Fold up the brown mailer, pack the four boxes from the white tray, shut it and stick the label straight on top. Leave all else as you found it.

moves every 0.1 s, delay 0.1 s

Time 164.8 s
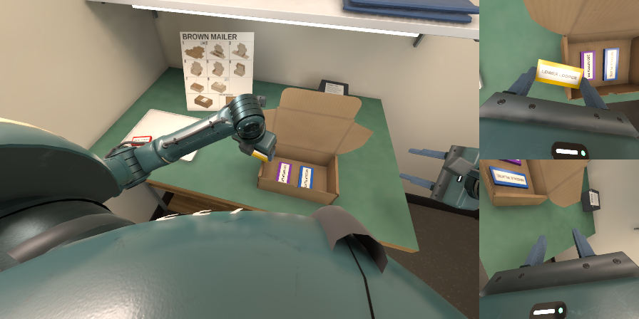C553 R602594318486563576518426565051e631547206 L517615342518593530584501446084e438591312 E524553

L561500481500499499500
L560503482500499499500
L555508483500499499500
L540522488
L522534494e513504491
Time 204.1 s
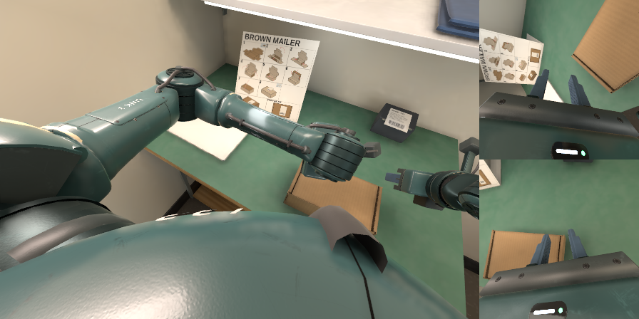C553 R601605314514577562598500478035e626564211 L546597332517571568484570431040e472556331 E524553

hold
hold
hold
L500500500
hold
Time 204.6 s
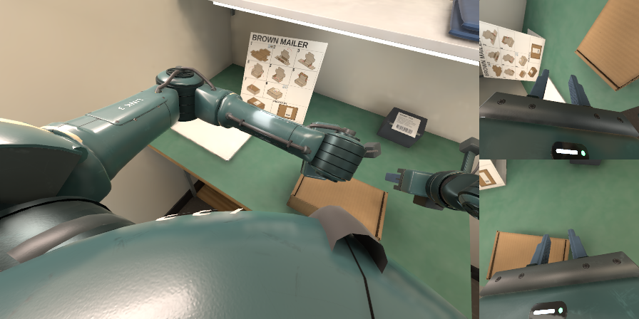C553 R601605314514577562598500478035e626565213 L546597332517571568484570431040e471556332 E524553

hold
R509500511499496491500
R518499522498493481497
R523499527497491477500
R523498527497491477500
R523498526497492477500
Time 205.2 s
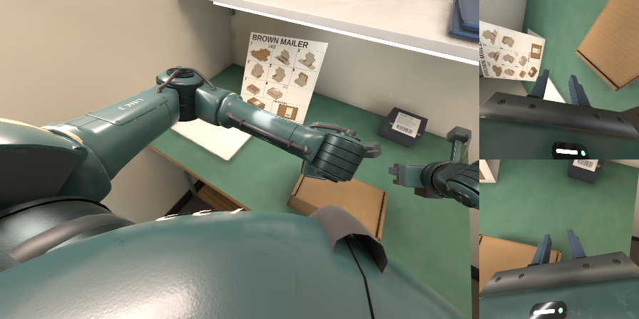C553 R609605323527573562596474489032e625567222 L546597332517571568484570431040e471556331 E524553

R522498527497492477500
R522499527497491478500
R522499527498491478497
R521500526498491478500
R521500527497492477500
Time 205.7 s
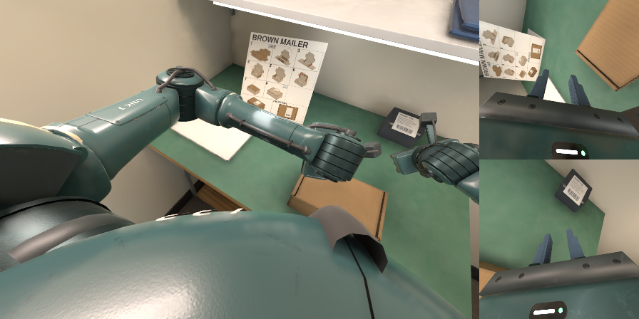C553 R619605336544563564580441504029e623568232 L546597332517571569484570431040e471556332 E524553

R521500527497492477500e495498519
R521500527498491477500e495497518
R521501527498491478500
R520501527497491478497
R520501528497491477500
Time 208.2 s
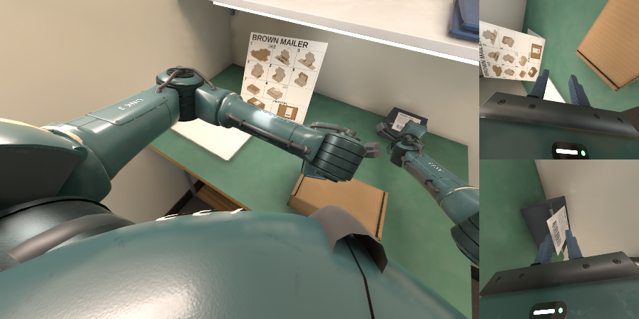C553 R648622374558531576518405525021e595572268 L546596332517571569484570431040e471556332 E524553

hold
hold
hold
hold
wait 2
R498497497
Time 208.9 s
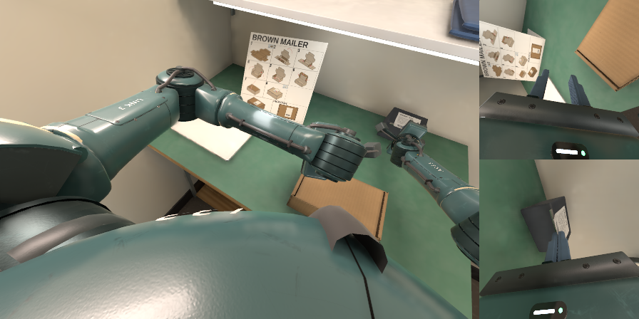C553 R648622374557531576518405525000e595572268 L546596332517571569484570431040e471556332 E524553

R495493492
R492489488
R491486488
R490483488
R490482486e522491481
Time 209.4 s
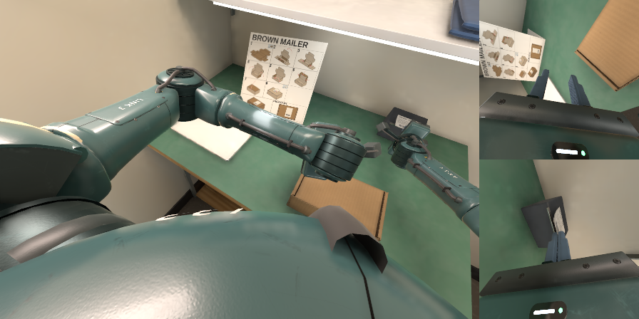C553 R645617370558530576518405524000e605572259 L546596332517571569484570431040e471556332 E524553

R488479483499500501500e522489480
R487475482e521489478
R485472481e518491479
R486474482e516489481
R492483489e509493489
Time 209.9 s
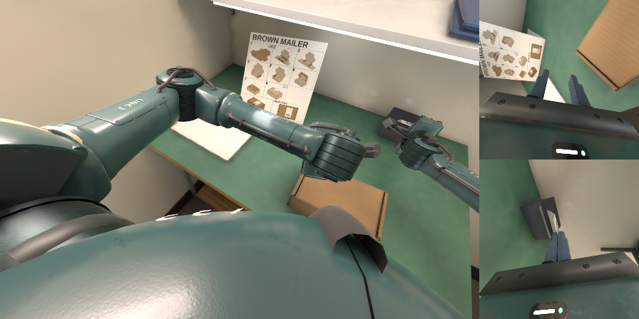C553 R638605361557532576519405525000e616568248 L546597332517571568484570431040e471556332 E524553

R498494496e503498496
R500500500
hold
B499500499
B494500489
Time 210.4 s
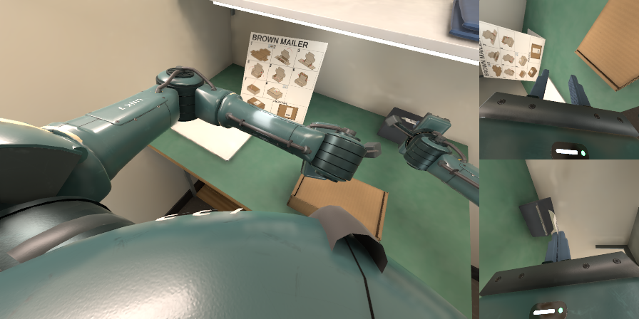C553 R636601358557531576519405525000e618566245 L546597332517571569484570431040e471556332 E524553

B484500472
B474500455
B466500443
B464500439
B467500444
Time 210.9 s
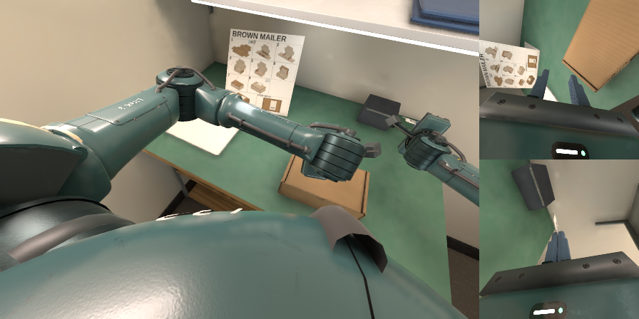C553 R636601358557531576519405525000e618566245 L546597332517571568484570431040e471556332 E524553

B474500455
B484500472
hold
hold
hold
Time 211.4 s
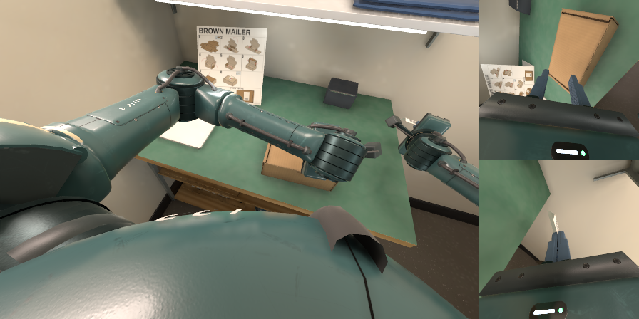C553 R636600358557531576519405525000e618566246 L546596332516571569484571431040e471556332 E524553

hold
hold
hold
hold
R473500495500497500500 L495507512491503498500
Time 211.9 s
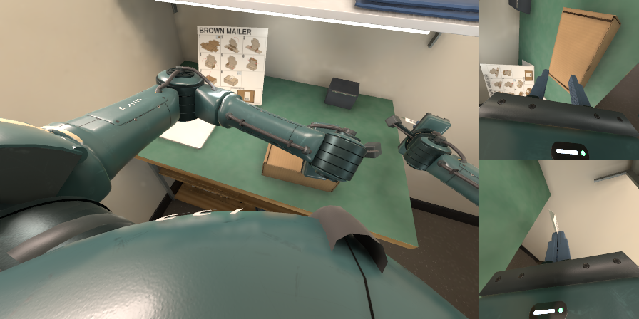C553 R636601358557531576519405525000e618566245 L546596332517571569484570431040e471556332 E524553

R446501490500493500500 L489513523481506495500
R433501489500492500500 L485514529477506493500
R435500489500492500500 L486513528478506493497
R434501489500491500500e494508504 L487513527478507494500
R434501489500492500500e492508508 L486512527478507494500
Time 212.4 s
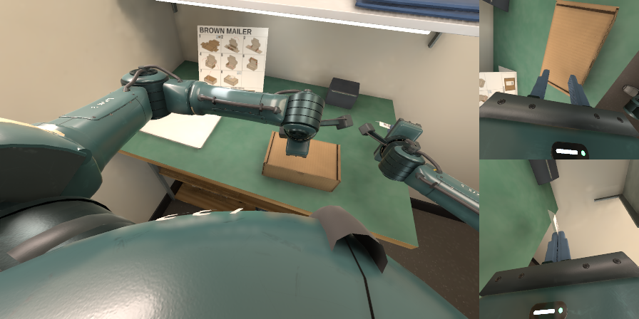C553 R611601353549531581516405527000e617570243 L541602342527586543482549415037e452558334 E524553

R434500489500492500500e488511510 L486512527477507493500
R434501488500492500500e485513511 L486511527477507493500
R436501488500492500500e483513513 L487510527478507493500
R435501488500491500500e480514515 L487509525480506494500
R434500489500491500500e477515517 L492506515487504496500
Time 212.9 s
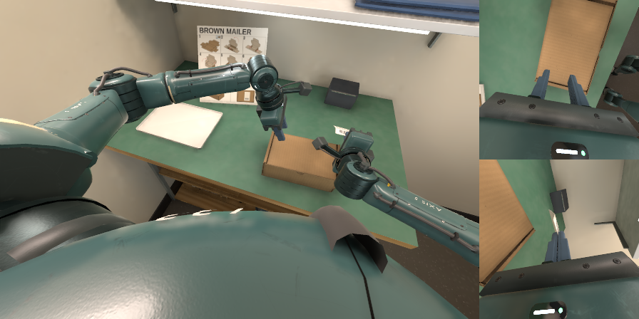C553 R576601347536532588512405529000e611576249 L533609357541591502474513404037e439559333 E524553

R438501489500492500500e475514517 L498502505
R462502493
R487503498
hold
R501501500
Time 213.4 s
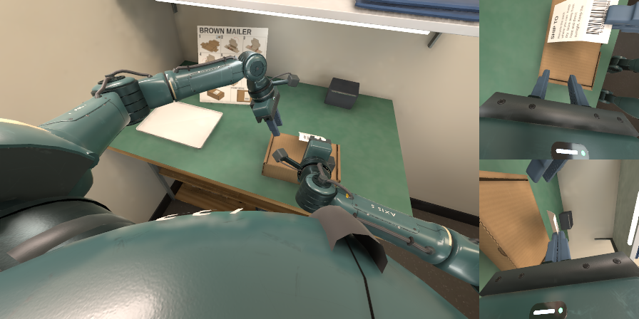C553 R552602343527531591509405530000e601581255 L531610361544589490471503404037e440560333 E524553

hold
hold
R498511499500499500500 L499500499
R497521497500498500500 L499500497500499500500
R497522496 L504501496
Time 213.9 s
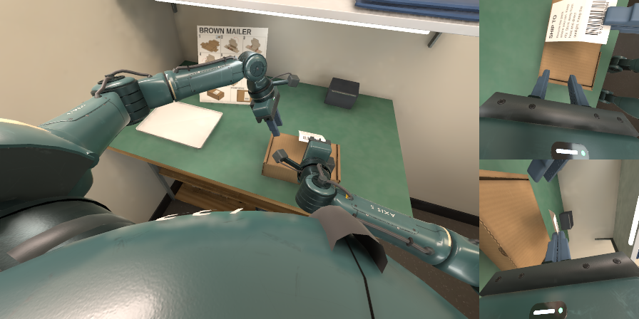C553 R552604343527532591509405530000e601582254 L531610361544589490471503404037e440560333 E524553

R498518497 L509502496
R498516496 L514504496
R499515495 L517505496
R499515494 L522505494
R499514494 L526506492
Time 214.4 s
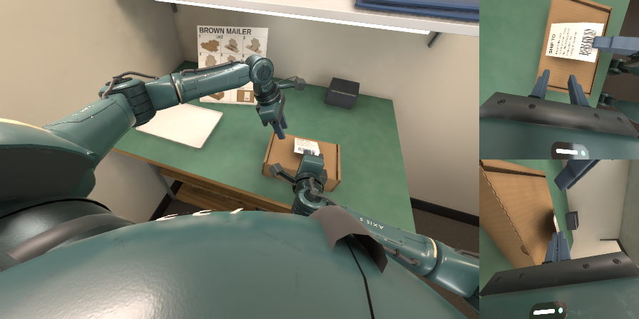C553 R551614340525532591508405530000e600586251 L536612359544589490472503404037e444561333 E524553

R499512495e499503498 L528510492
R499511496e499502499 L529513492
R499507498 L525514493
L519514494
L511514496
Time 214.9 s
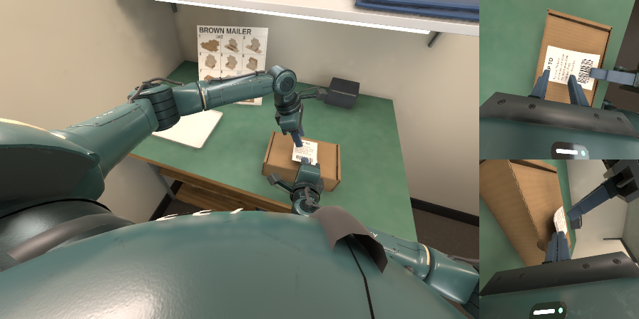C553 R550620338525532591508405531000e599588250 L551617355544589490472503404037e457564332 E524553

L506512498
L502507500
hold
hold
hold
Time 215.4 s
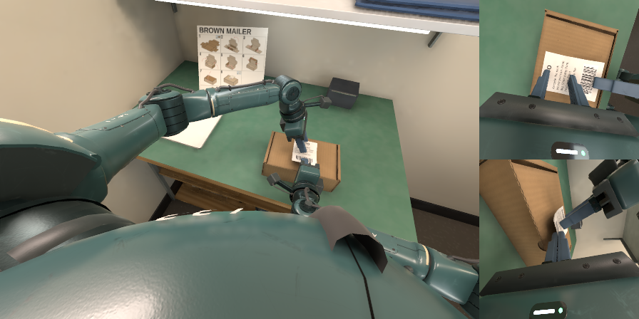C553 R550620338525532591508405531000e599588250 L554622354544589490472503404037e460566330 E524553

L500501500
L500503500
L500504500
L500504500
hold
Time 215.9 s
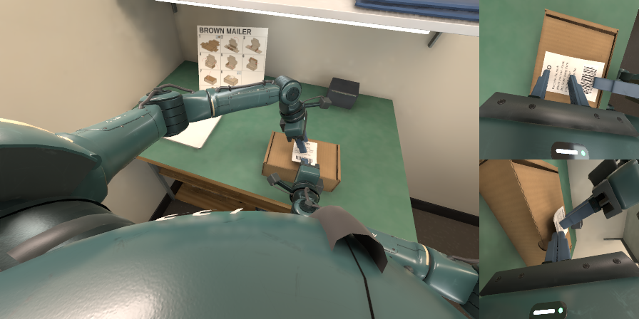C553 R550620338525532591509405531000e599588250 L554622354544589490472503404037e460566330 E524553

hold
R500497500501500500510
R500496500501500500515 L500502500
R500497499
R499497498 L500500500
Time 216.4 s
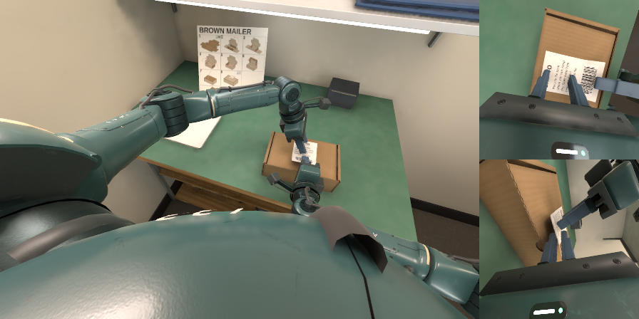C553 R550619338525532591509405530015e599587250 L554623354544589490472503404037e460566330 E524553

R498496493
R497497488
R495497482
R497495480499500500509
R509488480495500501500
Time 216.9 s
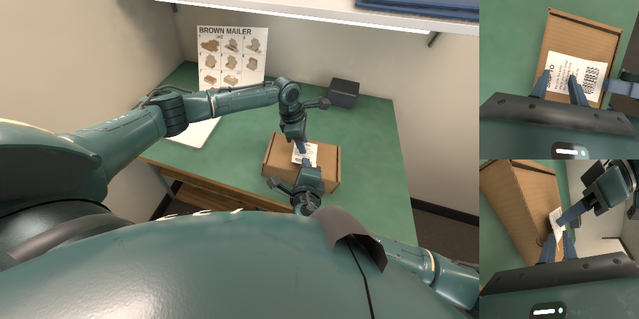C553 R549617333525531592509405530015e600588248 L554623354544589490472503404037e460567330 E524553

R524482483491500502507e527481489 L500498500
R539479488489500503500e535471485 L500492500
R547480492489500503504e538466479 L500486499
R553481494490501503500e537463475 L497489490
R555481495491501503504 L494498482
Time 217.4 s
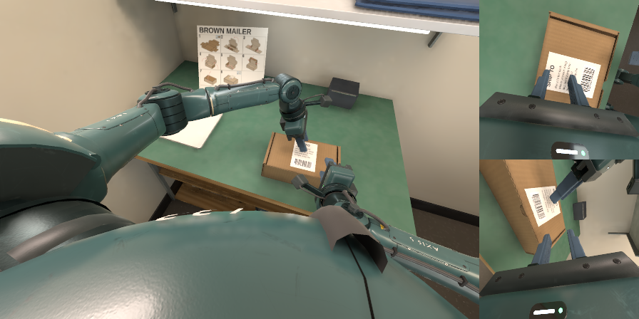C553 R563608325524546586512411544032e614578240 L554620354544589490472503404037e460565331 E524553

R555482496491500503500 L495507486
R554482496490500503504 L499510494
R556482496490500502500 L500511499
R551484496491500502500 L500508500
R532489497495500502500 L500504500
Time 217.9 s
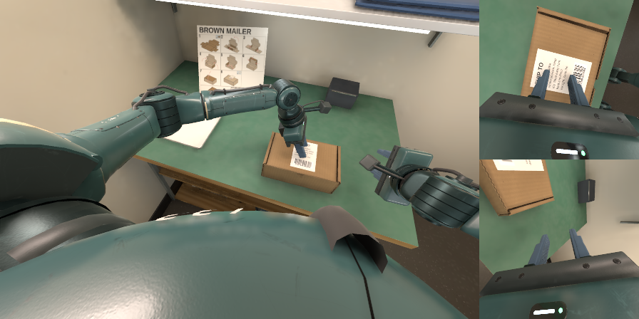C553 R592598323521561577516420559040e628558224 L552622348544589490472503404037e456567330 E524553

R511496499498500501500 L501500500
L500493500
L499487499
L497489490
L495496482
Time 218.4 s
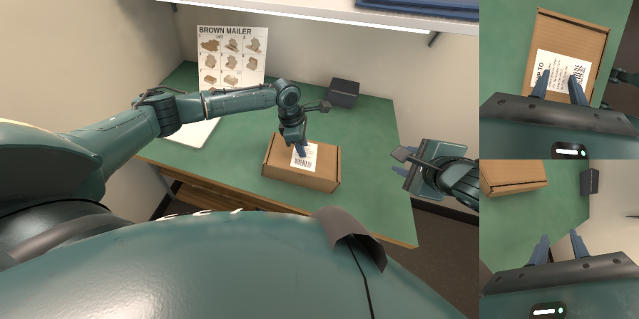C553 R600595323520565574517424562040e630553220 L552620348544589490472503404037e456567331 E524553

L495505486
L498510495
L500511500
L501508500
L500504500
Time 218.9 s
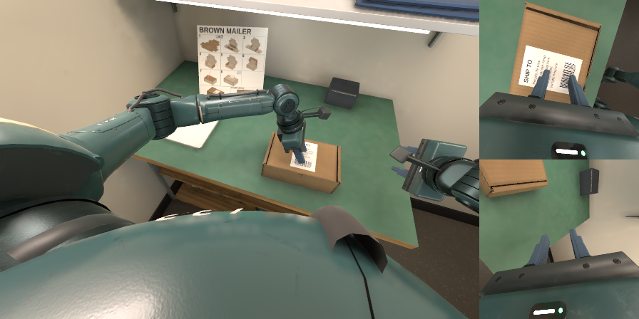C553 R600595322520565574517424562040e630553220 L551622343544589490472503404037e454568330 E524553

L500500500
L500493500
L500487500
L500490500
hold
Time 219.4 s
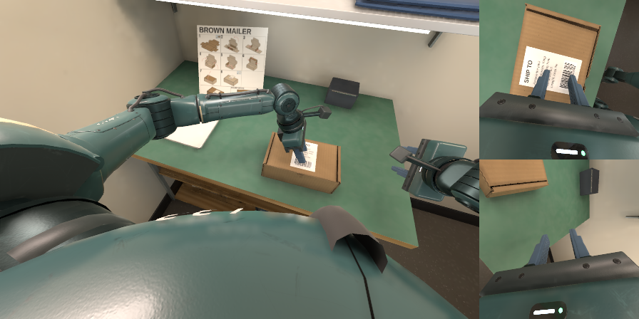C553 R600595323520565574517424562040e630553220 L551620343544589490472503404037e453568330 E524553

hold
L492484502e491490504
L482470504e481484507
L467469506e467485505
L455478506e457489501
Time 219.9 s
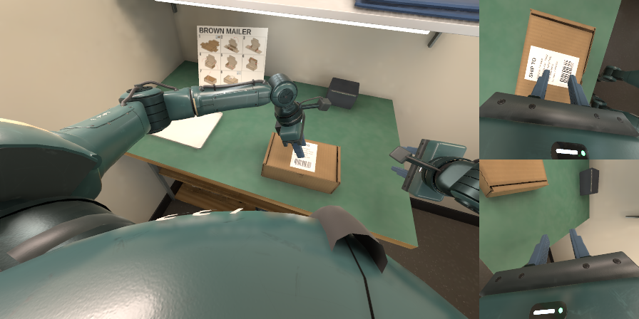C553 R600596323520565574517424562040e630553220 L547613344544589491472504404037e449564332 E524553

L449481508
L447481508
L447482507
L451484506
L469490504
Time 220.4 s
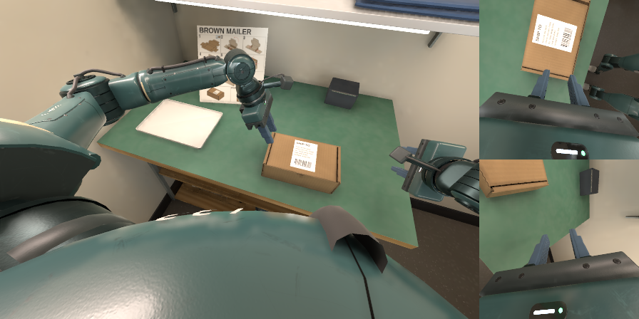C553 R600596322520565574517424562040e630553220 L521602348544589491472504404037e425558330 E524553

hold
L500500500
hold
hold
hold
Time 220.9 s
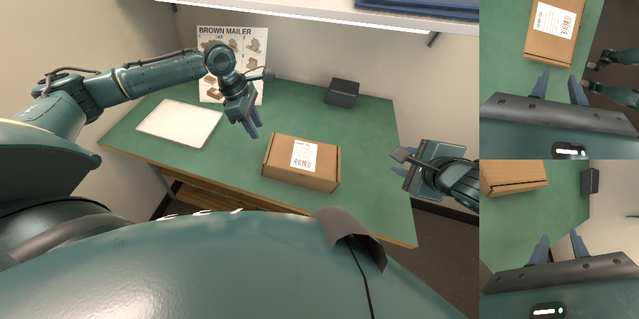C553 R600596322520565574517424562040e630553220 L513600349544589490472503404037e419556328 E524553

hold
hold
hold
hold
hold
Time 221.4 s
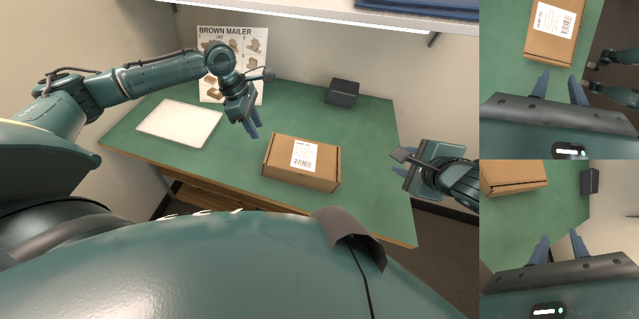C553 R600596323520565574517424562040e630553220 L513600349544589490472503404037e419556328 E524553

hold
hold
hold
hold
hold
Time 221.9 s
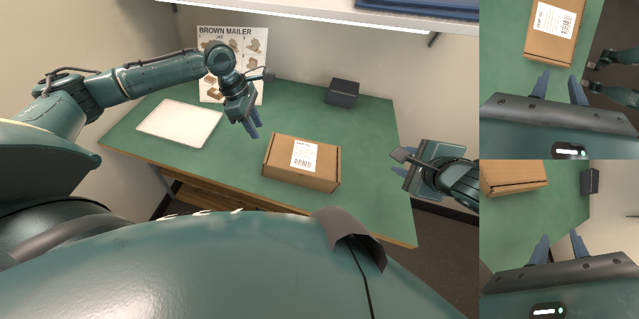C553 R600596323520565574517424562040e630553220 L513600349544589490472503404037e419556328 E524553

done
